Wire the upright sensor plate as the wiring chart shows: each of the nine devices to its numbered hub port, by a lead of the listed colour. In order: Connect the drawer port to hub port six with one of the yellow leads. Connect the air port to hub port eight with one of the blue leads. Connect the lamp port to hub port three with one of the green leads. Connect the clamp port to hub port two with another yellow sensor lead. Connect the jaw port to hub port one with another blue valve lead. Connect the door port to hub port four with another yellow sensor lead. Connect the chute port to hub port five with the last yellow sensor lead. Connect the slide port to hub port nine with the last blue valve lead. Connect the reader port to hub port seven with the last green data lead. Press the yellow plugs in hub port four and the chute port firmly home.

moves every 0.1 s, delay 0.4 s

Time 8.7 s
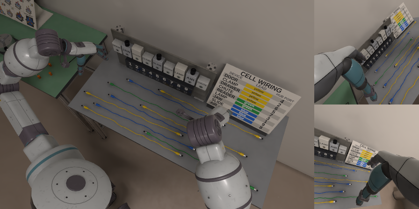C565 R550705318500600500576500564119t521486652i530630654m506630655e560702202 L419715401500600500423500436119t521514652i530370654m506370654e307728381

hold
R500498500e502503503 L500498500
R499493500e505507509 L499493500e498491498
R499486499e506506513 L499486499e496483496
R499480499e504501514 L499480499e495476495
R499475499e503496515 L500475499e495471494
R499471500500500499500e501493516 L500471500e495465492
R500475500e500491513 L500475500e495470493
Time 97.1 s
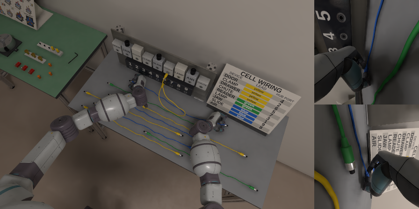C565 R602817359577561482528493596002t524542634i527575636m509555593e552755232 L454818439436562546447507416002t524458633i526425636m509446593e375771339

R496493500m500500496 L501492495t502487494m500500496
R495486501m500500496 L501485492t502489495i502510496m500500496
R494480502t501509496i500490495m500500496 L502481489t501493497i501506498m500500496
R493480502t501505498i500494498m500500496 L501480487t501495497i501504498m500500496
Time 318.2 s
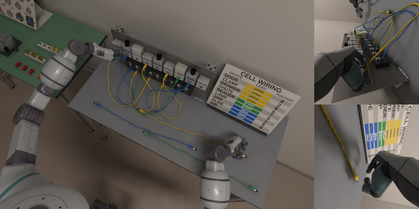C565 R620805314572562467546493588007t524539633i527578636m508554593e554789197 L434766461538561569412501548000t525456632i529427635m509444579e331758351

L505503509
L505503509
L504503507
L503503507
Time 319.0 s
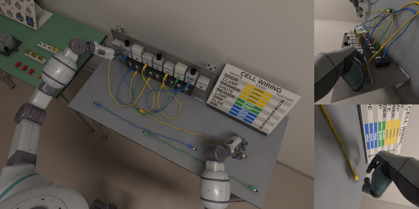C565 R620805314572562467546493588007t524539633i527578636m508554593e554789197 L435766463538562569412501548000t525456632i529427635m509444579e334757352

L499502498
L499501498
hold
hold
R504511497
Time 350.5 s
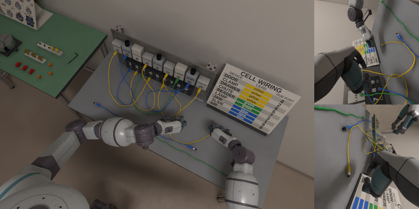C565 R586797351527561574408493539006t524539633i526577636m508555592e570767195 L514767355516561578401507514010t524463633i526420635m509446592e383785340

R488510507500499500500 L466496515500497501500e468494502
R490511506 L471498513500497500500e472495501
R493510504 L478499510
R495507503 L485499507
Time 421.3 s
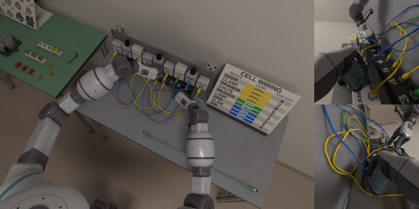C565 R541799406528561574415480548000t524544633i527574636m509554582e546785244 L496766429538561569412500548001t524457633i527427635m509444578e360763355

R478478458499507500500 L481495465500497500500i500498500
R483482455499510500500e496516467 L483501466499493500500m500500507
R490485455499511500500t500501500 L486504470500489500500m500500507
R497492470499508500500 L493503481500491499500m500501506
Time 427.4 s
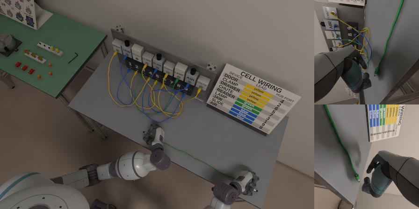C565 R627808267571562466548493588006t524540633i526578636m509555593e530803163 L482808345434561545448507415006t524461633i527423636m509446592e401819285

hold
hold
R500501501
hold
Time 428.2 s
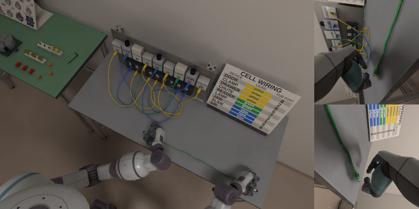C565 R627808267571562466547493588006t524540633i526578636m509555593e529803163 L482808345434561544449507414006t524461633i527423636m509446592e402819285

R505519496 L493519504500501500500
R505514497 L495514504
R503511498 L497512502
R501510499500501500500 L499510500
R500509500 L500509500
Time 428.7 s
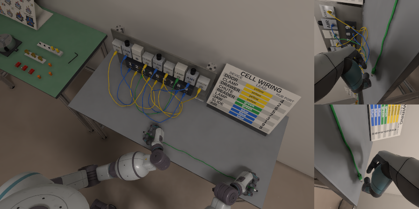C565 R628812267571562466548493588006t524540633i526578636m509555593e528804163 L480812346434561544449506414006t524461633i527423636m509446592e398820284

R499508501 L500507500
L500504500
R500505500 Lt501500501
Rt501499501i500499500
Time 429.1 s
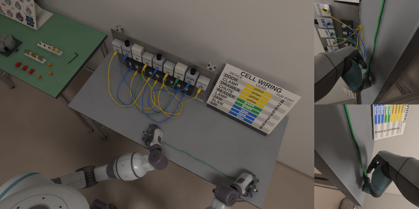C565 R629816266571562466548493587006t524540633i526578636m509555593e527805163 L479817347434561545448507415006t524461633i527423636m509446592e396821283

hold
Rt501500501i500498500 Lt501499501i500502500
Rt501504501i501495500 Lt501496501i501505500
hold
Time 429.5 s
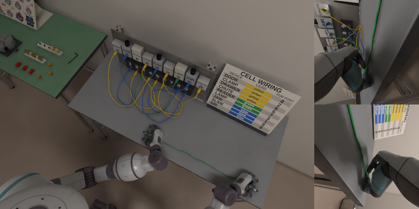C565 R629817266571562466548492587006t523540633i526578636m509555593e526805163 L479818347435561545448507415006t523460633i526422635m509446592e396821282

Ri501494499 L500504501t501496500i501506500
Rt501503500i501494499 Lt501497500i501506500
Rt501498500i500499499 Lt501499499i500503499
Rt501503498i501495497m500500499 Lt501494497i501507496m500500497
Rt502508496i502490495m500499496 Lt502490494i502512493m500501496
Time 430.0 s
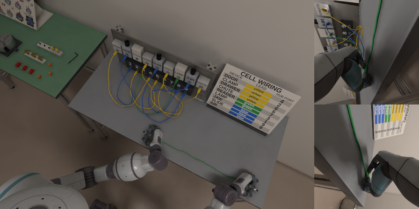C565 R629817266571562466548492587003t523542633i526576636m509555593e526805163 L479817347435561545448507415002t523458633i526424636m509446592e396821282

R500504500t503512494i503486493 L500503499t502489494i503513493
R498499500i502487494m500500496 L501498498t502488494i502514493m500500496
R497493501500500500500t502512494m500500496 L502492497i503514494m500500496e503498504
R496486502m500500496 L504485497m500500496
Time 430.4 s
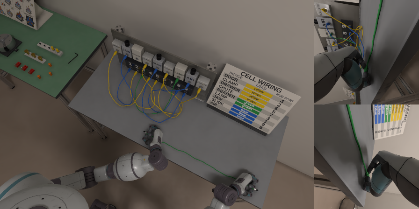C565 R629817266571562466548492587001t523543633i527575635m509555592e526805163 L479818347435561545448508415000t524456633i527425635m509446591e396821283

R495481503t501509496i502491496m500500496 L505481497t502492496i502510496m500500496
R494481503t501505498i501495498m500500496 L506481496t501496498i500506497m500500496
R494482503m500500496 L506482496m500500496
R496489502m500500496 L504489498m500499497
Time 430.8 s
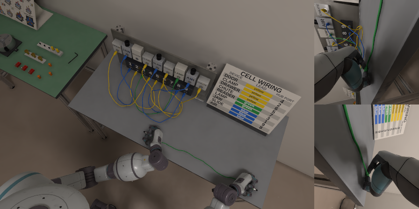C565 R629817266571562466548492587000t524544633i527574635m509554587e526805163 L480816346435561545448507415000t524456633i527426635m509446586e396821283

Rm500501497 Lt501495497m500499498
L500500500
Lm500499499
hold
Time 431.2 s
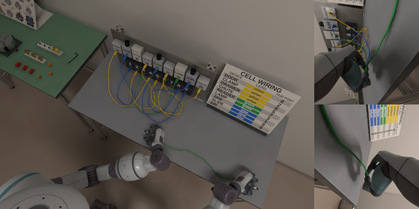C565 R626809268571562466548492587000t524544633i527574635m509554582e528804164 L482809345435561545448507415000t524457633i527427635m509446581e401819284

hold
L500501500
L500502501
hold
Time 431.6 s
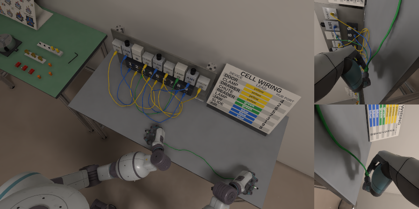C565 R626808268571562466548492587001t524544633i527574635m509555579e528804164 L482807345434561545448507415001t524457633i527427635m509444579e402819284

hold
hold
R498488503 L500493501
R495475506 L499486502
R493463509500496500500t501506497i501494497 L499480503500501500500e505495510
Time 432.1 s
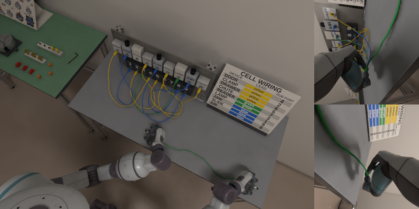C565 R626808268571562466548492587001t524544633i527574635m509555579e528804164 L482808345434561545448507415001t524457633i527427635m509444579e402819284

R491458510499493500500t501505498i501495498m500501499 L498477503500502501500
R488454512499491500500t501506497i501494497 L498472504500504500500
R484454515500489501500t501507497i501493497 L498468504500507500500
R477459518500488501500t501508496i501491496 L498467504500509501500
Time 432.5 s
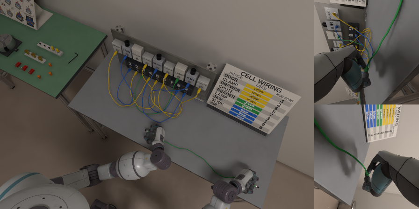C565 R624799270572562468546492588001t524544633i527574635m509555579e532802166 L482803346435561545448507415001t524457633i527427635m509444579e403818286

R471465522500488500500t501510495i502490496 L498467504500510501500t501493497i501506497e499493517
R465474525499488500500t502511494i502489495 L497468506499511501500t502491497i502508496e498493518
R461482527499487500500t502513494i502488494 L495468507499511501500t502490496i502509495e497493517
R458490529500486501500 L493469509500511500500t502489495i502510495e495494517
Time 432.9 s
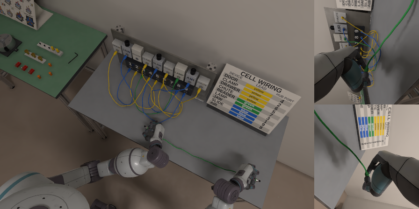C565 R618780277576561479532493594001t524544633i527574635m509556578e541795166 L482790347439560551440506420001t524457633i527427635m509444579e404816291

R457495528500486501500t502514493i502487493 L490470511500511500500t502488494i502512494
R457499528500486501500 L487473515499512501500t502487494
R456499529499486500500 L485475517499512500500t502486494i502513493
R456500529499486500500 L482480519500512500500
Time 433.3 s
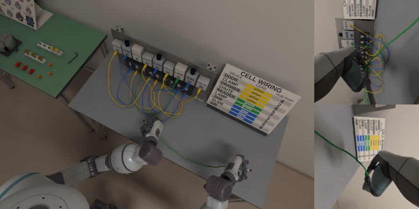C565 R602771288579561493514494599001t524544633i527574636m509556578e545792169 L480777351448560560428506431001t524457633i527427635m509444579e402813299

R457499529500485501500 L480483521500512501500
R456499528500485501500 L479487522500512501500
R456499528500485501500 L478490522499512500500
R457500529499485501500 L477494522499512500500
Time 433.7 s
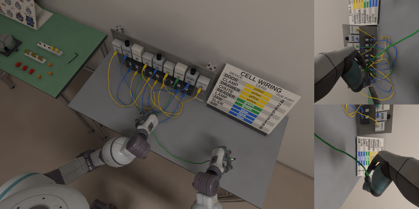C565 R584771301579560507495495600001t523544633i527574635m509556578e547792173 L474766358458560568417505445000t524456633i527427636m509444579e397811306

R457499529500485500500 L477495523499513500500e461497512
R457499529500484500500 L477497523500513500500
R456499528500484501500e501503525 L477497523500512500500
R457499528499485501500e500504528 L477496522499512500500
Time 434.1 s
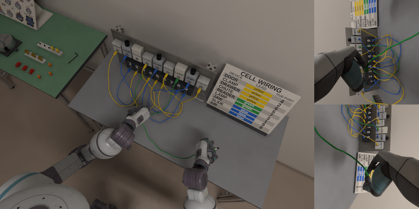C565 R565770313576561523474496596001t523544633i527574636m509556578e549793180 L466762367470560574408503461000t524456633i527427636m509444579e384810311

R457499528499485501500e499504530 L477496523499513500500
R458499529500485500500 L478496524499513500500
R457501530500486501500 L478498525499512501500
R459500531500486501500 L480497526500512500500
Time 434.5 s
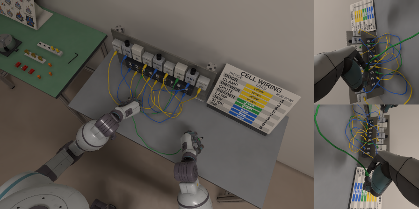C565 R549770324570561537456496589001t523544633i527574636m509556578e549793188 L458760375482560578403503476000t524456633i527427636m509444579e372809315

R460502533499486500500 L482498528500513500500
R462504534499486500500 L485500530499513500500
R463505535500487501500e491503535 L488500532499512500500
R465506536500487501500e489504534 L493501534499512500500e484487510
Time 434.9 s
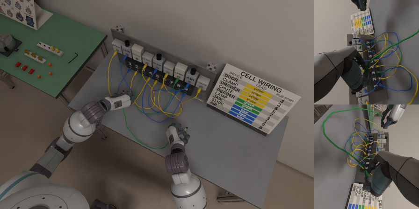C565 R528770339560561552436497577001t523544633i527574636m509556578e548795204 L449758386498561580400501496000t524456633i527427636m509444579e352804319

R466508537500487501500 L498502534500512500500e491487512
R467509538500488500500 L504503533500512500500e497486513
R469510540500489500500 L508505532500512501500e502486515
R473510542500491501500 L511505531500511500500
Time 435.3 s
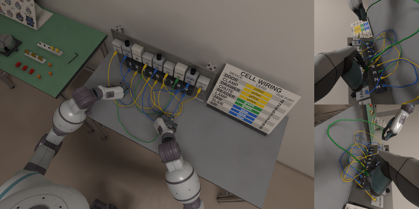C565 R514772352551562560425498566001t523544633i527574636m509556578e546796216 L445758398510561578401501512000t524456633i527427636m509444579e343799322

R478514543500494501500 L513506531499511500500
R488516545 L514506530499510500500
R499519546500499500500 L515505530500510500500
R511521545 L515507529500508500500
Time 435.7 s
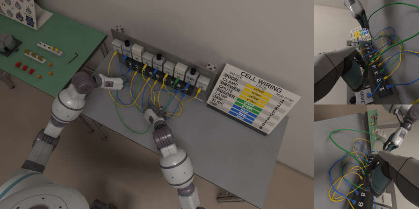C565 R500775369540562567415499552001t523544633i527574636m509556578e541796231 L447759411523562575404500529000t524456633i527427636m509444579e342793328

R519522542 L515506528500505500500e520492513
R525523538 L514506525e520494510
R528524533 L512505522e517494508
R531522523 L510504519e514494507
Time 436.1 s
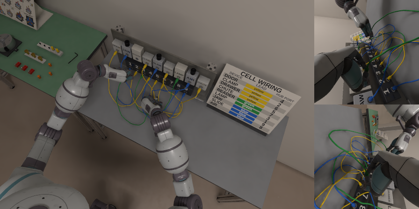C565 R495782388537563568413499549001t523544633i527574636m509556578e535795245 L454762424533562571409500543000t524456633i527427636m509444579e346788335

R531521514 L509504517e512495506
R526516513i503486493 L508503514e511496506
R519510516t502512494i502487493 L507502511t502488494i502512494
R511507515t502511495i502488494 L505502508t502491496i502509496m500500499
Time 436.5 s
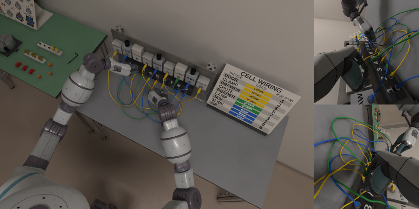C565 R505792404537563568413499549001t523544633i527574636m509556578e533792252 L459765435535563569411500545000t524456633i527427636m509444579e354784340

R507506511t502507497i502492496 L502502507t501494497i501506497
Rt502506498i502493497 L501501503
R501501501i501493497
hold
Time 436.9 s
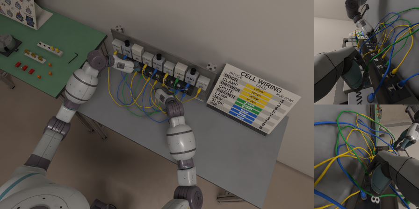C565 R515798410537563569413498549001t523544633i527573636m509556578e535790254 L463766440535562570411500545000t524456633i527427636m509444579e359782343

hold
R501501503 L501500503
R502501505 L501500505
R503501505
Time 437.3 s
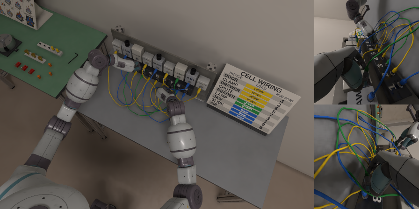C565 R516799412537562569413498549001t524543633i527573636m509556578e534789256 L463766441535562570411500545000t524456633i527427636m509444578e360782343

R503500504 L501500501
hold
R501500501
hold
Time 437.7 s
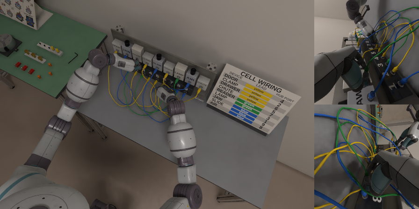C565 R516799413537562569413498549001t524543633i527573636m509556578e534788257 L463766443535562570411500545000t524456633i527427636m509444578e360781344

hold
R501501502 L501500502
R501501503 L501500503
R501501504t501507497i501492497 L502500503
R502501503t502509496i502491496
